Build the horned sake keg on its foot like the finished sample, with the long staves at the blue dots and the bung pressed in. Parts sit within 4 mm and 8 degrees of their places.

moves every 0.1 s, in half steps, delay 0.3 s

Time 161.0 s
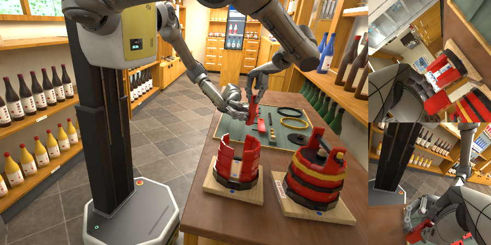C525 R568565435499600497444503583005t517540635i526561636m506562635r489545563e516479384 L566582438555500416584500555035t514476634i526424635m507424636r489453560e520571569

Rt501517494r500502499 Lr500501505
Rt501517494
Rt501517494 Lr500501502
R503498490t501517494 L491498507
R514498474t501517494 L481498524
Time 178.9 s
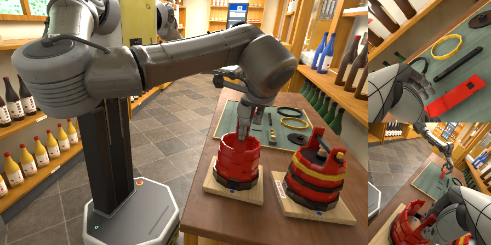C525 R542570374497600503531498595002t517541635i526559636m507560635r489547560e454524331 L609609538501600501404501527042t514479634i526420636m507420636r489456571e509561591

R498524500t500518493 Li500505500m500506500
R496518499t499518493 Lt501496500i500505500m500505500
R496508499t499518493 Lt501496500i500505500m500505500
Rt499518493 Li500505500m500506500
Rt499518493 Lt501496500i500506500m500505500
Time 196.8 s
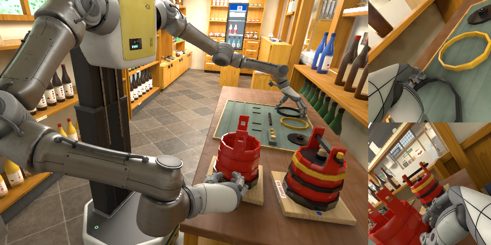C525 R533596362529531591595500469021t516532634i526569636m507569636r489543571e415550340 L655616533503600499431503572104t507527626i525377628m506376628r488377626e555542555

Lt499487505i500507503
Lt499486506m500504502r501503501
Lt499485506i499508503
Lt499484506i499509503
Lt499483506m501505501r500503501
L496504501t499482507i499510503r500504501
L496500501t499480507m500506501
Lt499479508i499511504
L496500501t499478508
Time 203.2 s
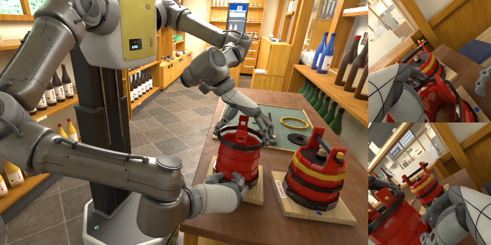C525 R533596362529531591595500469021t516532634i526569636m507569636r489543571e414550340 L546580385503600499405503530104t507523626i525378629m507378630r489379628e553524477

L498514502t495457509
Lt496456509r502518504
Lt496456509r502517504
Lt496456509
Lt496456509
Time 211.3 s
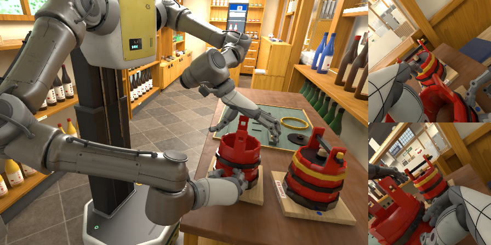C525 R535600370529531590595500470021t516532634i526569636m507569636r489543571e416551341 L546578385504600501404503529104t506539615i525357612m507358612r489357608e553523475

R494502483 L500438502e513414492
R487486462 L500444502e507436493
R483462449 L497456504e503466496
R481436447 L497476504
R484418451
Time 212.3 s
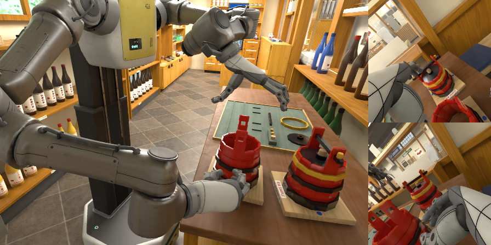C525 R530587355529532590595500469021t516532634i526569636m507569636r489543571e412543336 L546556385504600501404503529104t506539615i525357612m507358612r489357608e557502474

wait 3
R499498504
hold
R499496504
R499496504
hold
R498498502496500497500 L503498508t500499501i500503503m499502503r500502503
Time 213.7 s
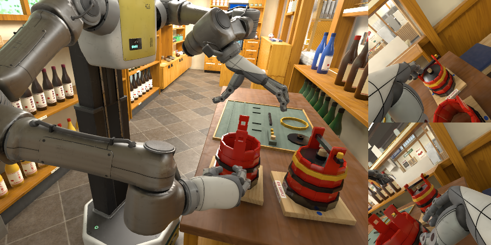C525 R530584353529534589595498470021t516532634i526569636m507569636r489543571e411540335 L547557387504600501404503528104t506538616i525361615m506360615r489359611e558502475

R498486484463496479500 L554522596500478500500t500495503i500503502m500501500e533490573
R498486486463496479500 L562524595500478500500t500501499i500501500m500499500r499501501e530480575
R496488485463496479500 L572524593500478500500t500499500i500501500m500499500r499501501e526490578
R496488485463496479500 L579524589500478502500t499492503i500506503m500503501e520506577
R498488486463496479500 L583526588500478502500t499481508i500512505m500507502e516510579
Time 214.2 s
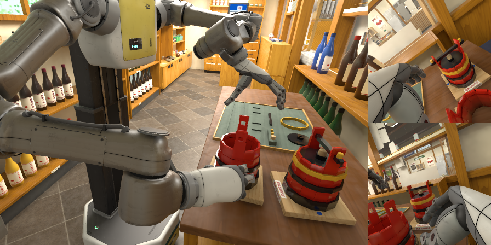C525 R530582348534555576593472478021t516532634i526569636m507569636r489543571e408540335 L558562407503600501401503513104t507528625i525370623m506370623r489369619e566504492

R498488486463496479500 L585526588500478500500t498477509i500513505m500508502e512510578
R496488485463496479500 L585526588500478500500t499511495i500493498m500497500e508506574
R496490485463496479500 L587526586500478500500t498515494i500489496m500495499
R498490488463496479500 L587528584500478500500t498517492m500495499r500499499
R498490488463496477500 L589530587500478498500t500504498i500498499m500499500r501500500
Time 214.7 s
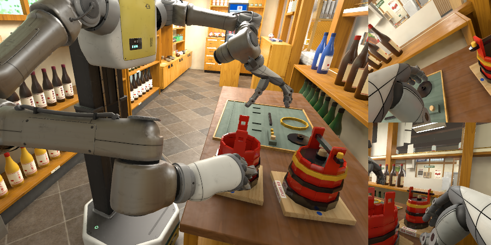C525 R530580342544571555586449496021t516532634i526569636m507569636r489543571e404540337 L580569430502600501400502492104t509512632i525381627m506375625r488370620e571504514

R496490485463498479500e492518513 L589532587500478498500e497510552
R497492490468498482500e495514509 L589532585500478500500e494518548
R497492494478498487500 L588532582500478500500e492522541
R498496498489498494500 L589534585498478498500e493518533
L589534585498478498500e495514525
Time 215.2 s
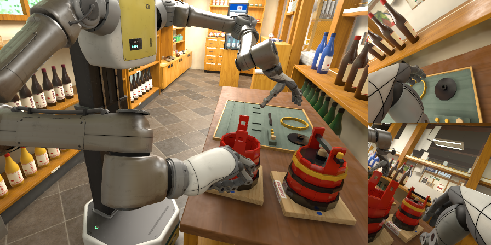C525 R530578337558576531574436519021t516532634i526569636m507569636r489543571e400545340 L604577452501600501404501472104t507528625i525370624m506370624r489370620e572507532

R500498502 L588536582500480498500e494516517
L587536584500480498500e495520509
L586536582498478498500e496520499
L580542579498480500500e497526490
L562550563500484498500e497534477
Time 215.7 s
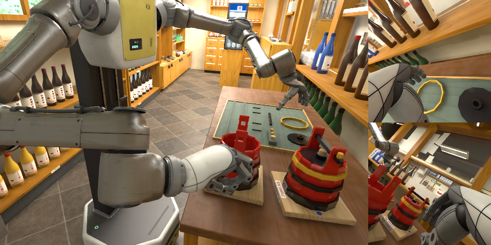C525 R530577335562575523570434527021t516532634i526569636m507569636r489543571e400546341 L628587474500600501411501454104t507528625i525370624m506370624r489370620e570511541

L542558544500488498500e494540473
L519554521e494538473
L505540507
L496520499
L496506499
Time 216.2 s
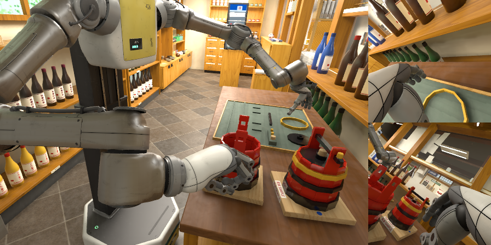C525 R530577335562575523570434527021t516532634i526569636m507569636r489543571e400546341 L647600492499600501420500440104t507528625i525370624m506370624r489370620e569518540

hold
hold
hold
hold
L498498500
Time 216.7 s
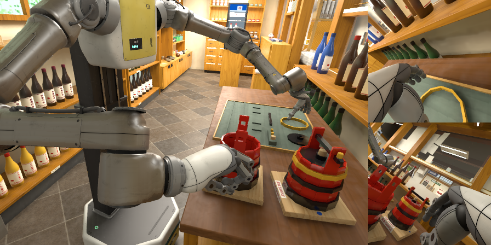C525 R530577335562575523570434527021t516532634i526569636m507569636r489543571e400546341 L648605493500600501420501440104t507528625i525370624m506370624r489370620e568522538

hold
L498498500
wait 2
L497514506500492500500
L497532508500486498500
L497538506500486498500
L497534506500488498500
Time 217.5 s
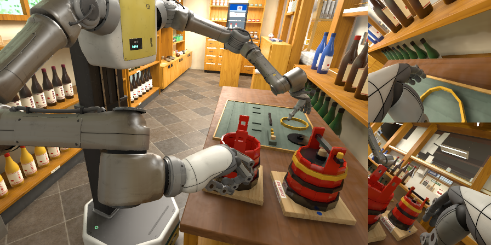C525 R530577335562575523570434527021t516532634i526569636m507569636r489543571e400546341 L647605493500600501420501440104t507528625i525370624m506370624r489370620e568522537

L497528506
L497522504500498500500t500499500i500502501m500502501r499502501
L499512504t501495501i500506504m500506504r499505504
L498504502t501492502i500509506m500509506r500508506
Lt501490504i500510507m500510507r500510507
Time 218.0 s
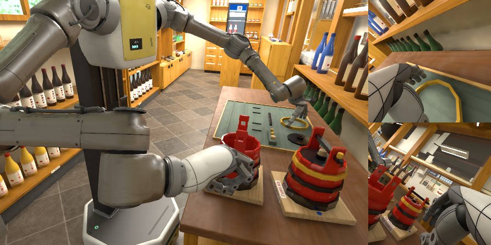C525 R530577335562575523570434527021t516532634i526569636m507569636r489543571e400546341 L647614494501600501427501432104t507528625i525370624m506370624r489370620e566528532

Lt501490505i500509506r500505503
Lt499484505i500507502m500504500r500503501
Lt500465506i499516503m500508499r500506502
Lt501449505i499525504m500512500r500508502
Lt500451504
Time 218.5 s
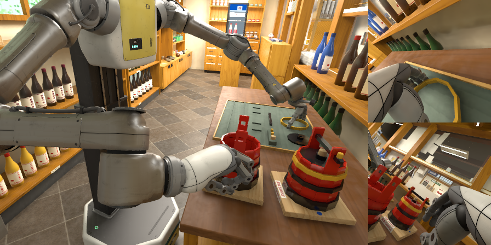C525 R530577335562575523570434527021t516532634i526569636m507569636r489543571e400546341 L648615494501600501427502432104t507521628i525378630m506378631r488379627e566529531

Lt501450503i498528506m500516503r501509503
Lt501450503i497527506
Lt501450503
Lt501450503r501510503
Lt500451503i496528506
Lt500451503
L499498504t500451503r502511503
L499496504t500451503
Lt500452502
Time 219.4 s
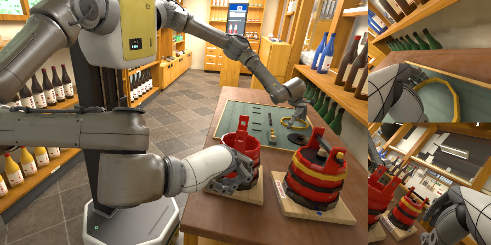C525 R530577335562575523570434527021t516532634i526569636m507569636r489543571e400546341 L647615493501600501427501432104t508517629i526379630m506378630r488378627e566529531

L498494502t500452502i496529506
L496478499t500452502m501517503
L491460495500502500500t500453502e509472511
L473440476500508500500t500453502i495529506m501518503
L456428456500514500500t500453502i495530506
L442420440500516500500t499453502
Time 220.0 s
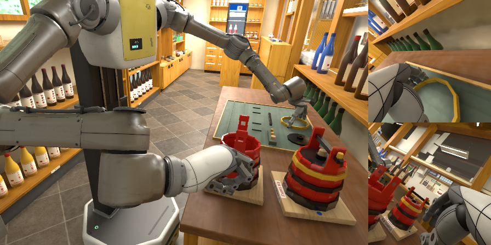C525 R530577335562575523570434527021t516532634i526569636m507569636r489543571e400546341 L647614493501600501427501432104t508516630i527379629m506377630r488377627e566528532

L434416433500518502500t499453502e511454508
L431414430500520502500t499453502r503512503e512452500
L431414428500520502500t499454502e511454491
L431416428500522502500t499454502i495530506
L429420426500522502500t499454502m502518503
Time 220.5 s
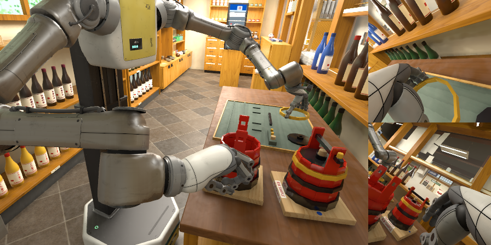C525 R530577335562575523570434527021t516532634i526569636m507569636r489543571e400546341 L636595481502600501419502441104t508516630i526378629m506377630r488377627e569517539

L426424421499522504500t499454502r502513504
L422430419499524504500t499454502e507472461
L418440416500524502500t499454502e507474450
L417448414500524502500t499454502i494530506e506476442
L415456412500526502500t499455502r502514504e503484434
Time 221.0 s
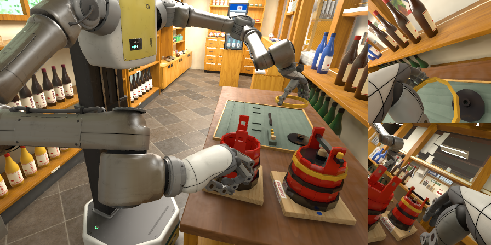C525 R530577335562575523570434527021t516532634i526569636m507569636r489543571e400546341 L617574461502600500410502457104t508516630i526378629m506377630r489377627e571506536

L413464410500526502500t498455502e500490427
L413472410500526502500t498455502e496494423
L413482410500526500500t498455502e493498418
L411488409500526500500t498455502i494531506e489496416
L409494409500526502500t498455502
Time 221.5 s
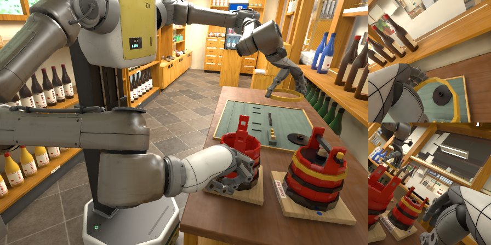C525 R530577335562575523570434527021t516532634i526569636m507569636r489543571e400545341 L595561438501600500402501479104t508516630i526378629m506377630r489377627e572501522

L411494409500528502500t498455502
L411498409498528502500t498455502e475502414
L411498409498526500500t498456502r503514504
L411498409498526500500t498456502
L417498414498524500500t498456502
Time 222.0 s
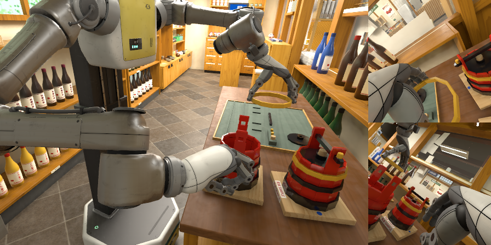C525 R530577335562575523570434527021t516532634i526569636m507569636r489543571e400546340 L572558413501600501400501503104t508516630i526378629m506377630r489378627e569501500

L427500426498522502500t498456502r503515504e463500428
L446508448498516502500t498456502
L468516471498510500500t497456502
L487516490t497456502m502518503
L498506500t497456502
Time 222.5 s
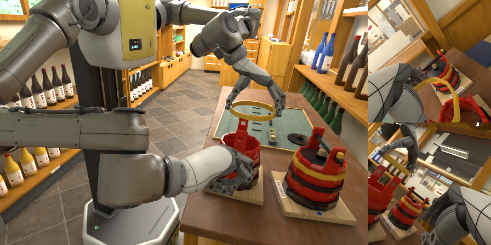C525 R530577335562575523570434527021t516532634i526569636m507569636r489543571e400545340 L550559389501600501403501526104t508516630i526378629m506377630r489378627e560501478

Lt497456502
Lt497457502
Lt497457502
Lt497457502m503518502
Lt497457502i493532506
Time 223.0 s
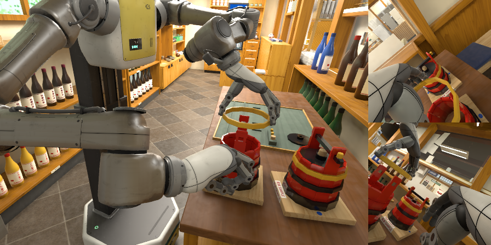C525 R530577335562575523570434527021t516532634i526569636m507569636r489543571e400545340 L546562385501600500405501530104t508516630i526379629m506377630r489378627e557502474

L499496506t497457502
Lt497457502
Lt497457502
Lt497457502r503516504
Lt497458502
L497500504502502500500t497458502
L495504505t496458502
L493510505502502500500t496458502
L495512505502502500500t496458502
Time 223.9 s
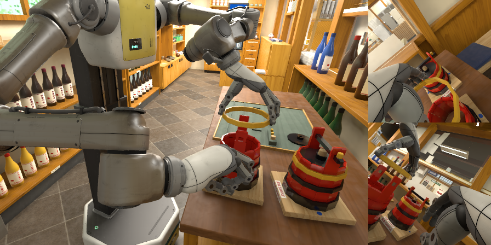C525 R530577335562575523570434527021t516532634i526569636m507569636r489543571e400545340 L546561385501600500405501530104t508516630i526378629m507377630r489378627e558502475

L497514506t496458502
L497516504t496458502
L497522504t496458502
L499530504t496459502
L499542504t496459502
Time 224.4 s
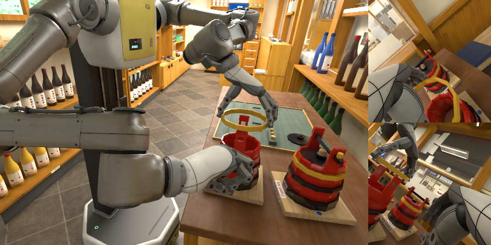C525 R530577335562575523570434527021t516532634i526569636m507569636r489543571e400545340 L545564385501600502405500532104t508517630i526379629m507378630r489378627e557504474

L500552502t496459502e492526497
L500550502t496459502
L498536502t496459502
L497524504t496459502
L499518504t496459502i493533506m503519503
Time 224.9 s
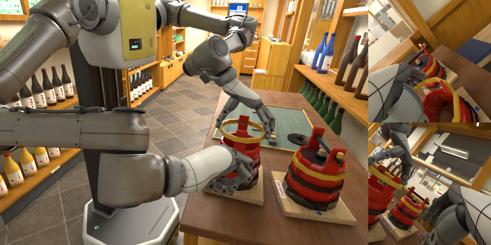C525 R530577335562575523570434527021t516532634i526569636m507569636r489543571e400545340 L545574386501600502405500531104t508517630i526379629m507378630r489378627e556510474

L499518504t496459502
L500520502t496459502
L500524502t496459502r503517504
L498526502t496459502
L497520504t496458502
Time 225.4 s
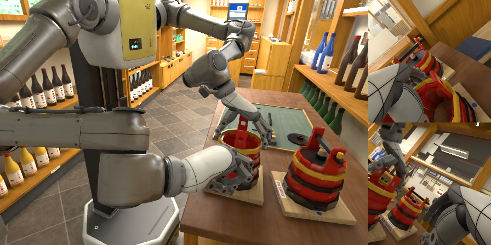C525 R530577335562575523570434527021t516532634i526569636m507569636r489543571e400545340 L545582386501600502405500532104t508517630i526379629m507378630r489378627e555514474

Lt496458502
L499500504t496458502
Lt496458502
Lt496458502
Lt497479504i496516505m502509502r502508503
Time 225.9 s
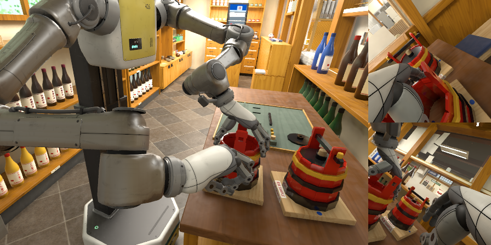C525 R530577335562575523570434527021t516532634i526569636m507569636r489543571e400545340 L545588385501600502405500532104t508517630i526379629m507378630r489378627e554518474

Lt500499500i500500501m500500501r500500501
Lt500500499i500499500m500499500r500499500
Lt500501499i500500499m500500499r500500499
Lm500500499r500500499
Lt500500499i499500499m500499499r500499499
Lt500504498i499495496m500495496r500495496
Lt499511496i499491493m500493494r500493494
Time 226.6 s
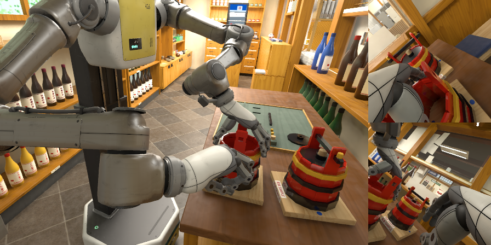C525 R530577335562575523570434527021t516532634i526569636m507569636r489543571e400545340 L545588386501600502405500532104t508520628i526377628m506376629r489376626e554518474

Lt499512494i499489491m500491492r500493493
Lt499510492i500489491m500490491r500491491
Lt499508492i500490491m500490490r500490490
Lt500506494r500492493
Li500498498m500498498
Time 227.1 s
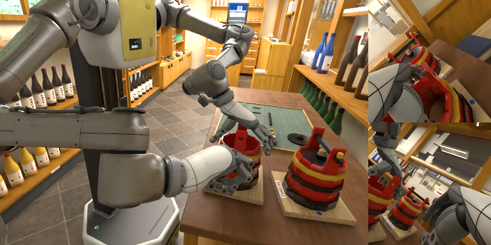C525 R530577335562575523570434527021t516532634i526569636m507569636r489543571e400545340 L545588386501600502405500532104t506532622i525366620m507367621r489368619e554518474

hold
Li500501501
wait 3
L498490502
L498478502e503482496
L500458502
L500440502
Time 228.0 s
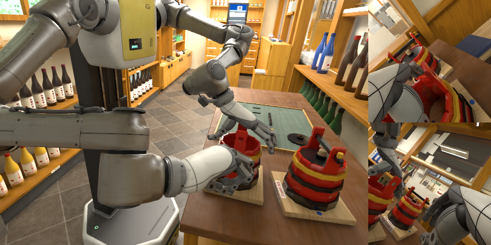C525 R530577335562575523570434527021t516532634i526569636m507569636r489543571e400545340 L545588386501600502405500532104t506539615i525359614m507360614r489359611e554518474

L499430504
L499422504e508454497
L499420504
L498422502
L500432502
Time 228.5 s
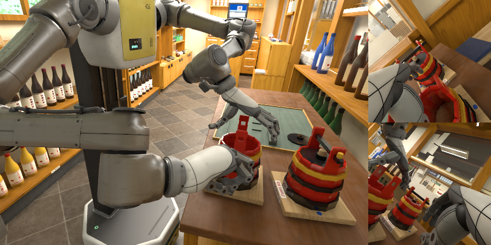C525 R530577335562575523570434527021t516532634i526569636m507569636r489543571e400545340 L545576385501600501405500531104t506539615i525359614m507360614r489359611e556511474

L500446502
L498464502
L497484504
hold
hold
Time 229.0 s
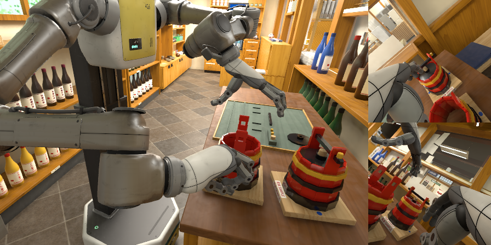C525 R530577335562575523570434527021t516532634i526569636m507569636r489543571e400546340 L545558385501600501405500532104t506539615i525359614m507360614r489359611e558501474

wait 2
Lt500499501i499501502m500501500
Lt501494505i497507508m499516506r500509505
Lt501485512i494517515m498561503r498546511
Lt502478514i493520515m499582483r499585490
Lt503479512i495521512m501566462r500580459
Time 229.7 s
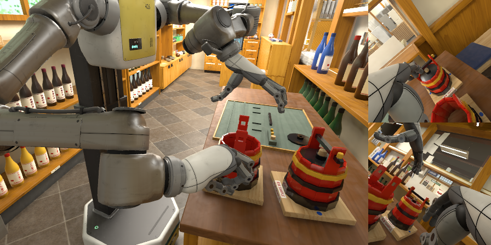C525 R530577335562575523570434527021t516532634i526569636m507569636r489543571e400545340 L545556385501600502405500532104t506538616i524360615m507361615r489359611e558500474

Lt502486506r502544452
Lt501493503
Lm501502493
hold
L509498509t501494501i500504501m500501497r500500499
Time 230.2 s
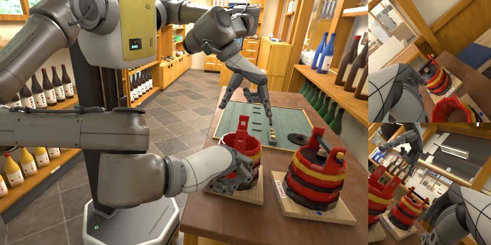C525 R530577335562575523570434527021t516532634i526569636m507569636r489543571e400545340 L545556385501600502405500531076t509511633i517386634m506451585r488456576e558500474

L523498521t502491501i500507501e513496522
L547500541t502489501i500509501e525494542
L569502558t502490500i500509500e534496563
L585504572t502491498i500510500e539500584
L594506579t502491495i500510497e538500594
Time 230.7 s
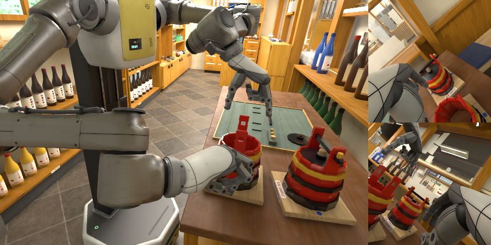C525 R530577335562575524570434527021t516532634i526569636m507569636r489543571e400545340 L548556388501600502405500532063t510503634i517394635m506453580r489456571e559499477

L598512582t502491492i499510493e532504593
L598518582500498500500t502491491i499509491e526504594
L598522580t502491493i500509491e520506593
L598528580498498500500t502490496i501509495e514510589
L596536580t500497501i501502500
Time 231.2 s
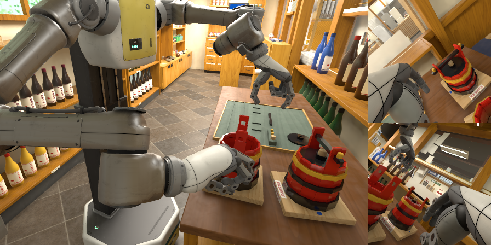C525 R530577335562575523570434527021t516532634i526569636m507569636r489543571e400546340 L572559407501600502405500532038t513486628i516412630m506453580r489456571e569499499

L594542577t500490499i502512497m500500498r500500498
L593548577t499505500i500503499m501500500r500501500
L591554575t500503499i500501500m500500501r500500501e496524558
L587558572t499503499r500500501e496520546
L587564572t501498499
